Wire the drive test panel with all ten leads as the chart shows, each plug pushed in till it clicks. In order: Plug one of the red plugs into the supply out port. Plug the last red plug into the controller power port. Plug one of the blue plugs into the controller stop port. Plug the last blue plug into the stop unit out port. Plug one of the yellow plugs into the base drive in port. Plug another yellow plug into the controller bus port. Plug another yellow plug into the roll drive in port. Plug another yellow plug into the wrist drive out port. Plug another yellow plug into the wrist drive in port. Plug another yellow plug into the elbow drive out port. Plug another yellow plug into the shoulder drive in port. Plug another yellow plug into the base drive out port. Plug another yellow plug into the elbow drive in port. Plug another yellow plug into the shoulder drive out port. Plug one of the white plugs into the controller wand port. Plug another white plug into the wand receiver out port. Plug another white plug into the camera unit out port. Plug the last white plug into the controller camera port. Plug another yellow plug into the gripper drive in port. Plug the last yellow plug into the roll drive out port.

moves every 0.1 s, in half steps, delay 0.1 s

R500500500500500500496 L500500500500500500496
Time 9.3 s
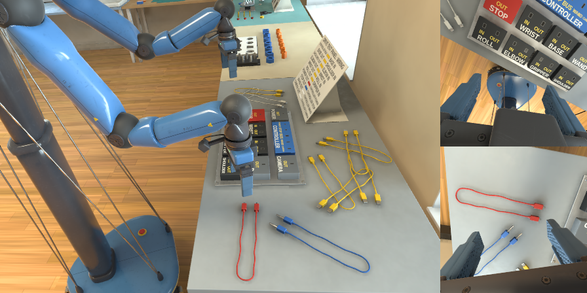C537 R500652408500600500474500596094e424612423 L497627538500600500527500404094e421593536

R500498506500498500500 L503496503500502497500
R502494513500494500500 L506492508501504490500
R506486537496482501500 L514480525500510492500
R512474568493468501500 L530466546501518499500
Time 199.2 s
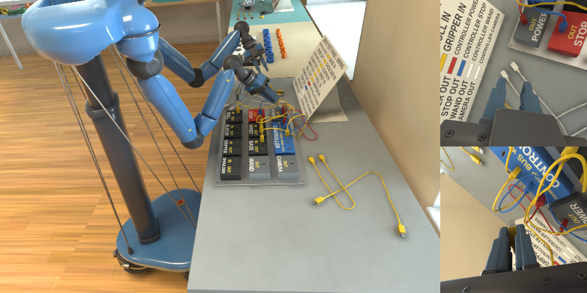C537 R541657529572570496450555567012e456674498 L539660603541580456409539487025e455659605

R436502499550548501500
R436500499550548501500
R439500499550548501500
R445502499544544501500
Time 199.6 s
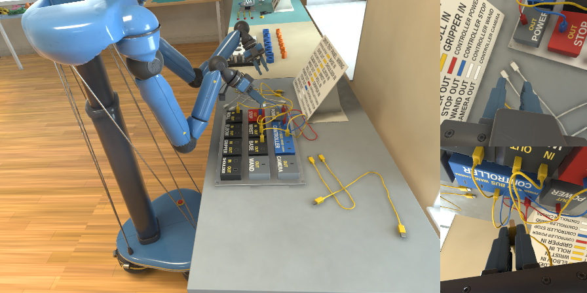C537 R527657529571571496481523595012e448676496 L539660603541580456409539487025e455659605

R453502499535536501500
R469500500524524501500
R484500502513512501500
hold
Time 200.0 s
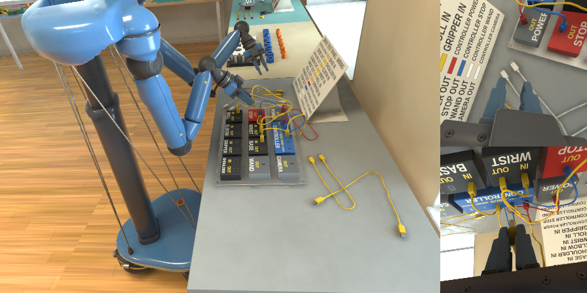C537 R518657529570572497505500600012e443677493 L539660603541580456409539487025e455659605

hold
R500498500500500500500
hold
B499500500
R500500500 B490502500
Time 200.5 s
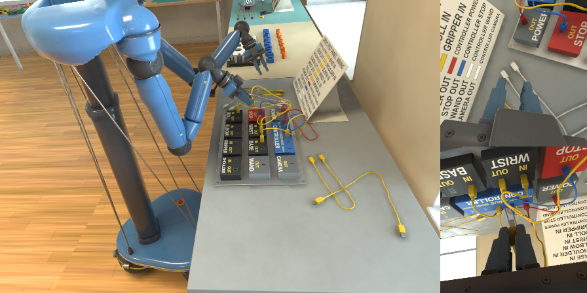C537 R518657529569572497506499600012e443677493 L539660603541580456409539487025e455659605

B476505500
B463507500
B460507500
B467506500
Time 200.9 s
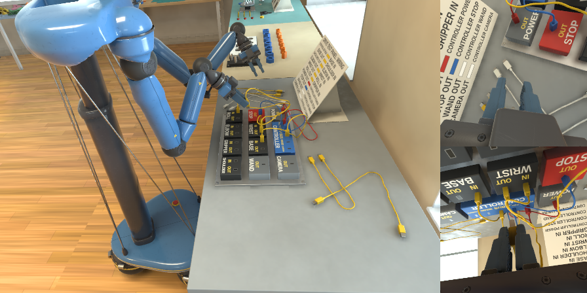C537 R510658528569572497506499600012e434677492 L531661602540580456409539487025e445659605

B483503500
hold
hold
hold
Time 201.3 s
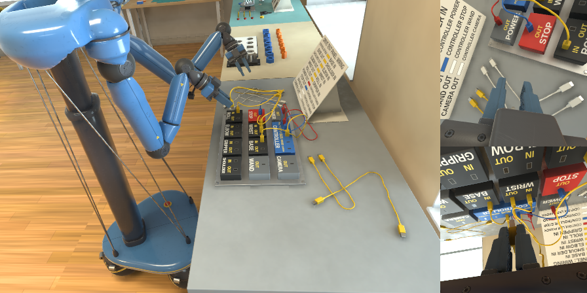C537 R497657527570571497506499600012e424677491 L519659601542580456409540487025e436660603

hold
hold
hold
hold
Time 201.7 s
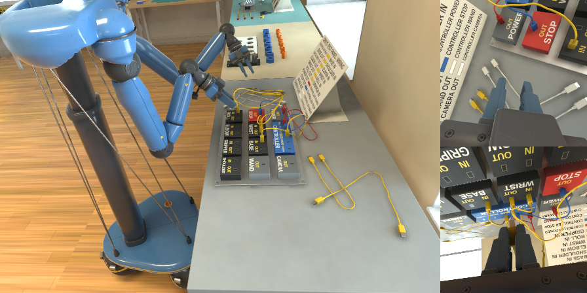C537 R499657527570572497506499600012e425677491 L520659601541580456409540487025e436659604

hold
hold
hold
hold
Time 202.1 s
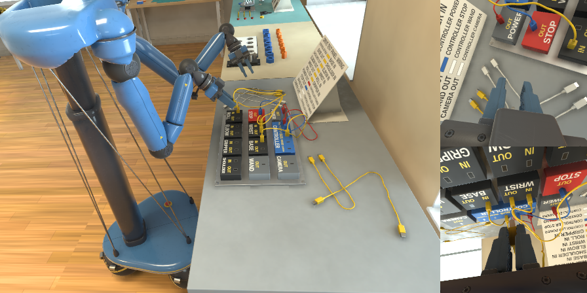C537 R500658527569572497506499600012e425677491 L521660601541580456409539487025e436659604

hold
hold
hold
R500508500
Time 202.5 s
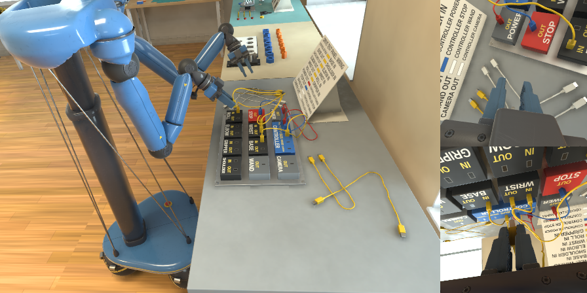C537 R499657527569572497506499600012e425677491 L521660601541580456409539487025e436659604

R500520500
R500546500500500503500
R500568500500502503500
R501580499500502503500
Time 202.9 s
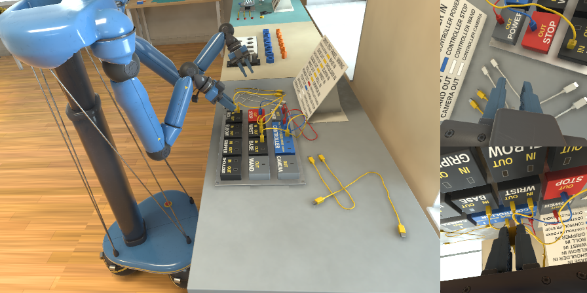C537 R500663527569573497506499600012e422678488 L521660601541580456409539487025e436659604

R501578499499500504500
R500554500
R499528501
R499510501501500501500
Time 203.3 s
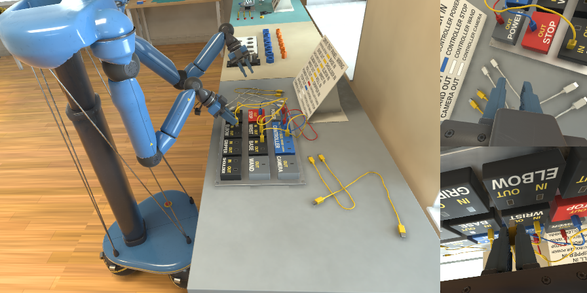C537 R500679527567574495507500600012e415678480 L521660601541580456409539487025e436659604

R500502500
hold
hold
hold
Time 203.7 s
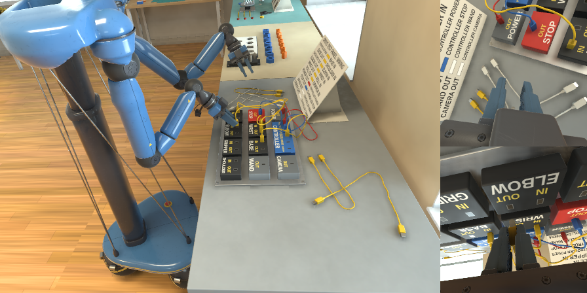C537 R500680527566575496507500600012e414678480 L521660601541580456409539487025e436659604

hold
R499498501
hold
R497498500
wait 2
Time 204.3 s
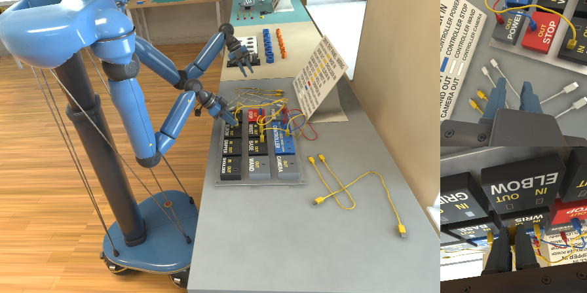C537 R500680527566575496507500600012e414678480 L521660601541580456409539487025e436659604

R500500500
R500508500
R501520499
R501526499499500499500
R500524500
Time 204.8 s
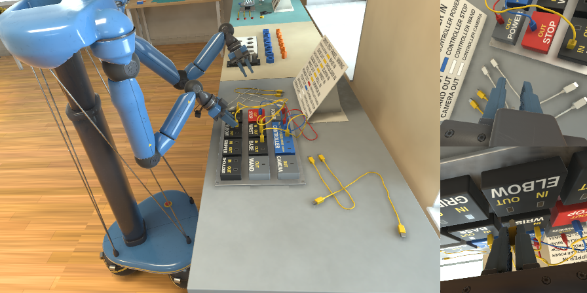C537 R500682527566575496507500600012e414678479 L521660601541580456409539487025e436659604

R500522500
R499520499
R499516499
R500514500
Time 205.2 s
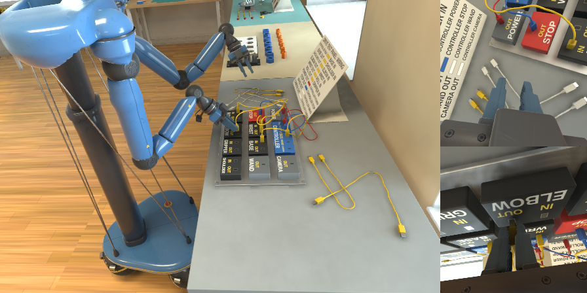C537 R500687527567574495507500600012e412678477 L521660601541580456409539487025e436659604

R500514500
hold
hold
R500510500
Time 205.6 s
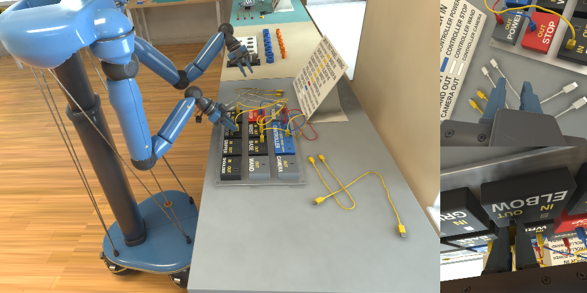C537 R500687527569573495507500600012e411678476 L520660601541580456409540487025e436659604

R500506500500500506500
hold
hold
hold
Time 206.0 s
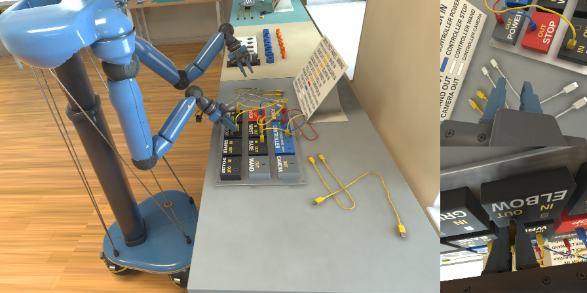C537 R500687527568574495507500600012e412678477 L521660601541580456409539487025e436660604

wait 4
R501508501
R501506499
hold
R499506499
hold
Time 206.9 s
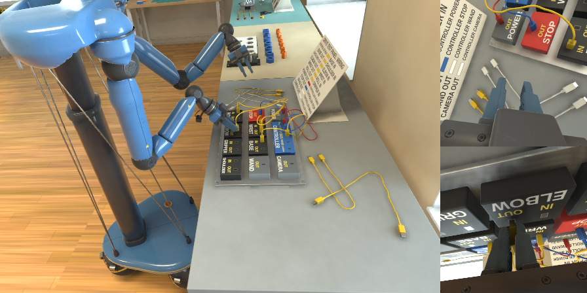C537 R500687527567574495507500600012e412678477 L521660601541580456409540487025e436659604

R499508499
R497508500
R496506501
R497506503
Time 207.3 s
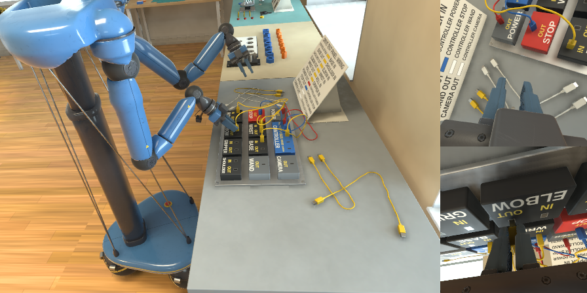C537 R500687527568573495507500600012e411678477 L521660601541580456409540487025e436659604

R501506501
hold
R500504500
R500506500500500503500
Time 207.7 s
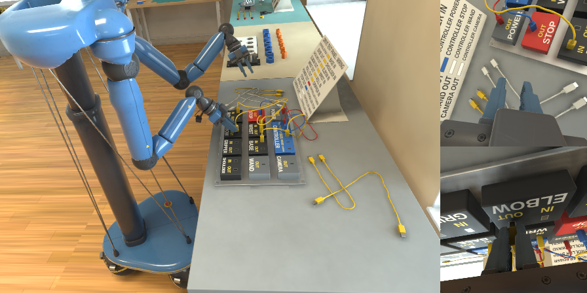C537 R500687527567574495507500600012e412678477 L521660601541580456409540487025e436659604

R500508500
R500508500
R500508500500500503500
R500510500
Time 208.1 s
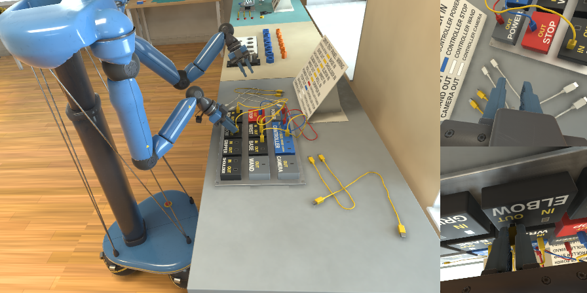C537 R500688527566575495507500600012e412678477 L521660601541580456409539487025e436659604

R500510500
R500512500
hold
R500514500
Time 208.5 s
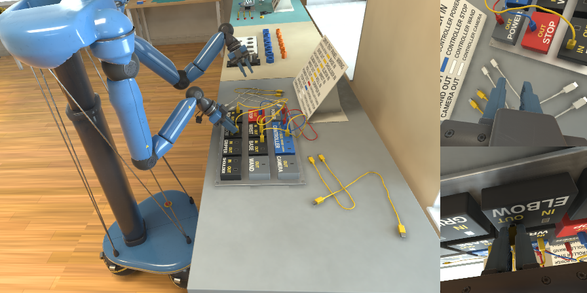C537 R500689527566575495508500600012e411678477 L521660601541580456409540487025e436659604

hold
R500516500
hold
R503500500500500500500
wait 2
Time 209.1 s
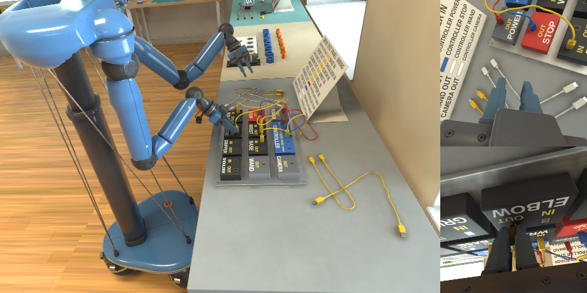C537 R500689527567574495508500600012e411678477 L521660601541580456409540487025e436660604

hold
hold
R501502501
R501508501500500500500
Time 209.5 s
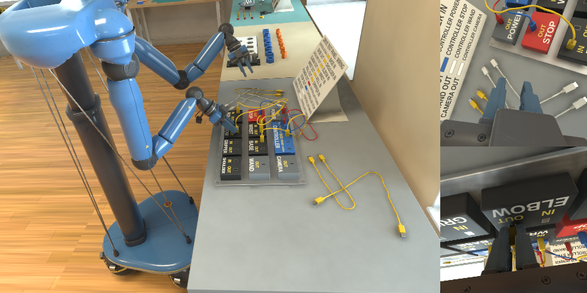C537 R500689527567574495508500600012e411678477 L521660601541580456409540487025e436659604

R501514501500498503500
R501520501499498504500
R501526501
R501528501499498507500
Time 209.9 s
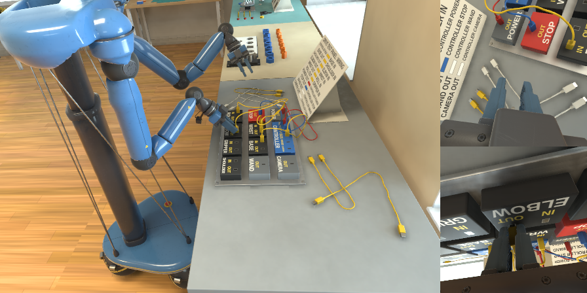C537 R500689527567574494508501600012e411678477 L520659601541580456409540487025e436659604

hold
hold
R501526501502498513500
R503524500503498517500
hold
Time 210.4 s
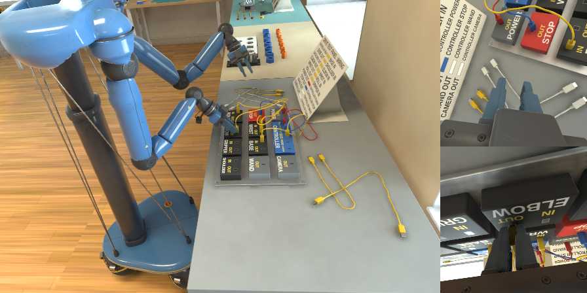C537 R500689527566575495508500600012e412678477 L520660601541580456409540487025e436659604

hold
hold
R500508500
R500500500500500506510
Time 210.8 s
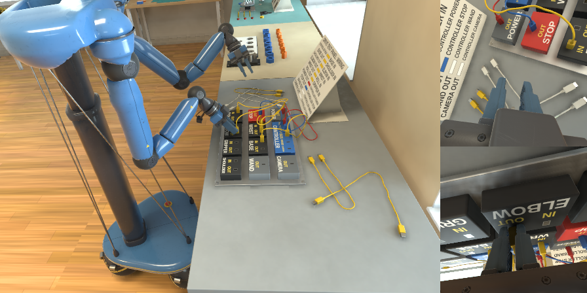C537 R500690527563577496507500600012e412678478 L520660601541580456409540487025e436659604

R500500500500500506507
hold
hold
hold
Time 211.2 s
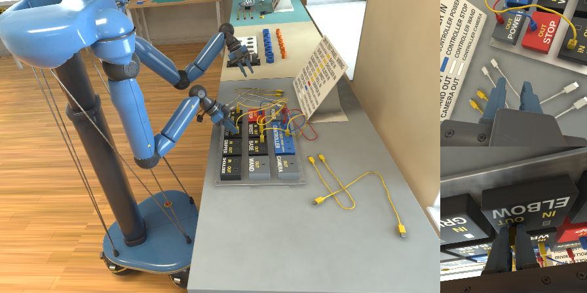C537 R500690527561579496507500600016e413678479 L521660601541580456409539487025e436659604

hold
hold
hold
R499498501
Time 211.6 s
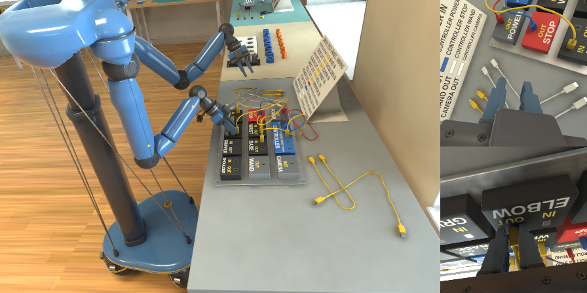C537 R500690527561579496507500600019e413678479 L521660601541580456409539487025e436659604

hold
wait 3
R501500499
R501502499
hold
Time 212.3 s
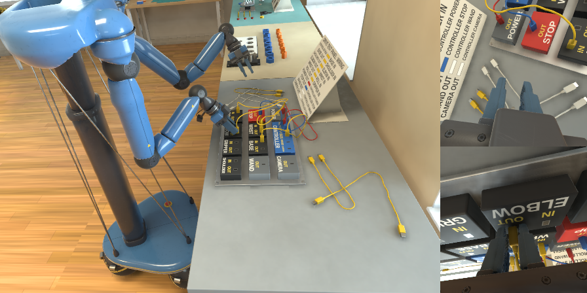C537 R500690527561579496507500600019e413678479 L521660601541580456409539487025e436659604

R500500500
hold
hold
R490486502500500500506 L496500510
R480468500 L492500526500498497500
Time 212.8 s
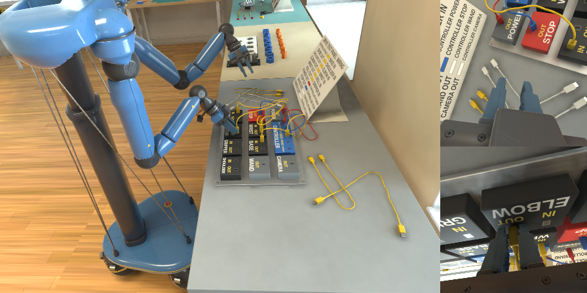C537 R500690527561579496507500600019e413678479 L521660601541580456409539487025e436659604

R473442502 L482500558500496494500
R470424502 L473498591501496493500
R486426500503502503500 L467498605501496490500
R511442497507506507500 L469500601501494490500
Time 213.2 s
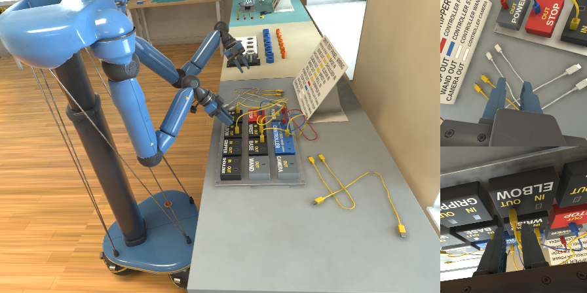C537 R494676527561579496507499600025e416678481 L516659617546578458411544485025e433660609

R541468490517512511500 L480502570
R563490484526518514500 L490502535500498497500
R579498476534524517500 L497500511
R585498476541530518500
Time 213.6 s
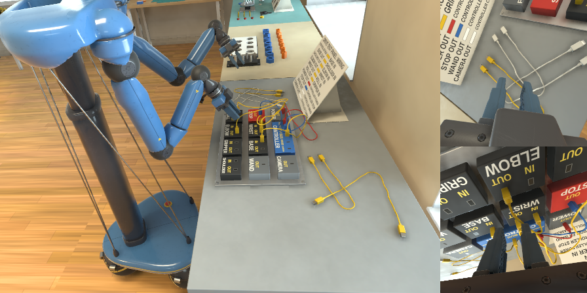C537 R505670525553584503518485597025e426677489 L512660630550576459414547482025e429660615

R586498478544534521500
R586498478547536526500
R585496476547538532500
R585496476547540535500
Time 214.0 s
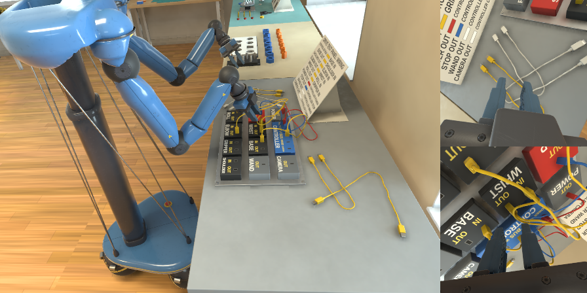C537 R524670519540589521548460578025e443673490 L512660630550576459414548482025e429660616

R587498476547540540500
R586498475546540548500
R580496478540538553500
R575496481535532556500
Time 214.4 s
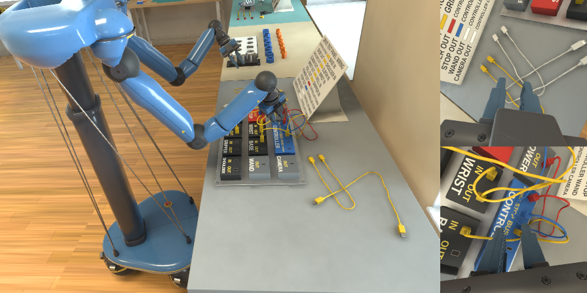C537 R543669514519588543581461543025e463664485 L512660630550576459414547482025e429660616

R566498484527524552500
R555500487520518545500
R544500490516514541500
R530498493512510525500
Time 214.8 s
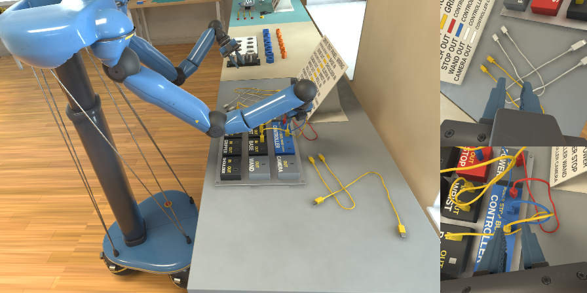C537 R557669510495580559597490522025e482648478 L512660630550576459414547482025e429660616

R517498497507506510500
R506500500503504503500
hold
hold
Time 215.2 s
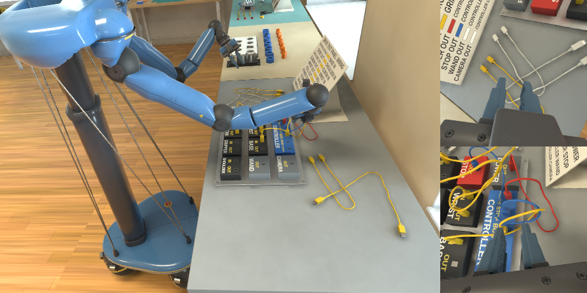C537 R560669509490576564598498517025e488640476 L512660630550576459414547482025e429660616

hold
hold
R500500500 B502492500
B505480500
B508466500
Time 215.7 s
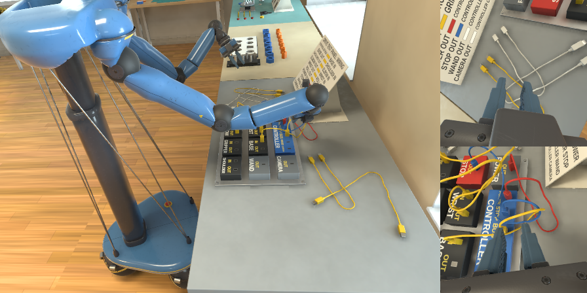C537 R561669509491577563598498517025e488641475 L513660630550576459414548482025e430660614

B510455500
B512447500
B513444500
B513445500
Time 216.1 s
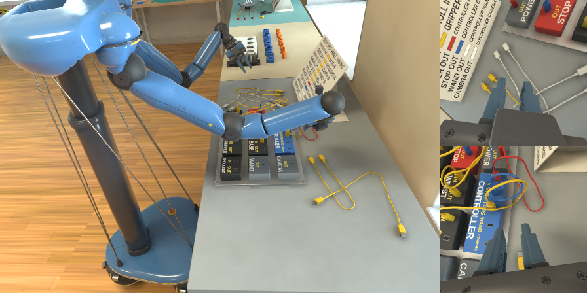C537 R570669491491577564598498517025e498641458 L522660612550576459414547482025e439660598

L499500504 B512449500
B510457500
B508467500
B505480500
